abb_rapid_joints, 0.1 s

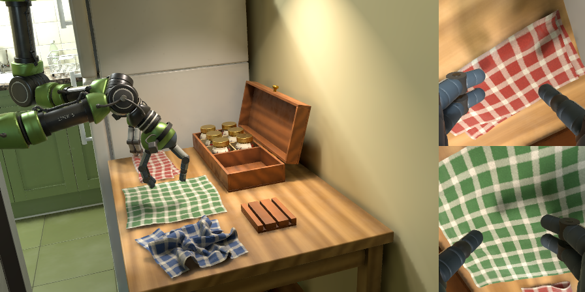R joints -13 -16 116 -17 -58 -156, 435 -172 77, 7 -1 -100, -99 13 -8, 63, tips 0 -41 145, 12 39 147, -12 39 147. L joints -32 -13 111 -47 -98 -92, 377 148 66, 6 10 -99, 46 88 12, 58, tips 0 38 145, 12 -37 147, -12 -37 147. Torso joints 705. Base. Camera 423 -1239 522, 14 93 -33, 98 -17 -7
T_ROB_R: MoveAbsJ [-12.7,-16.4,115.5,-16.6,-57.8,-156.1], vmax, fine, tool0;
T_ROB_R: g_MoveTo 62.7;
T_ROB_R: Set_thumb [0.0,-40.7,145.5];
T_ROB_R: Set_index [11.5,39.0,146.8];
T_ROB_R: Set_middle [-11.5,39.1,146.6];
T_ROB_L: MoveAbsJ [-32.2,-13.3,110.6,-47.1,-97.8,-91.9], vmax, fine, tool0;
T_ROB_L: g_MoveTo 57.6;
T_ROB_L: Set_thumb [0.0,38.0,145.4];
T_ROB_L: Set_index [11.5,-36.7,146.6];
T_ROB_L: Set_middle [-11.5,-36.7,146.6];
Set_torso [705.3];
Set_base [0.0,0.0,0.0];

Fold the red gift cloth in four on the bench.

T_ROB_R: MoveAbsJ [-11.7,-16.9,116.0,-16.5,-57.2,-156.4], vmax, fine, tool0;
T_ROB_R: g_MoveTo 63.3;
T_ROB_R: Set_thumb [0.0,-40.5,145.5];
T_ROB_R: Set_index [11.5,39.1,146.8];
T_ROB_L: MoveAbsJ [-30.5,-9.6,107.2,-44.6,-104.0,-85.5], vmax, fine, tool0;
T_ROB_L: g_MoveTo 60.0;
T_ROB_L: Set_thumb [0.0,38.5,145.4];
T_ROB_L: Set_index [11.5,-37.9,146.6];
T_ROB_L: Set_middle [-11.5,-38.0,146.6];
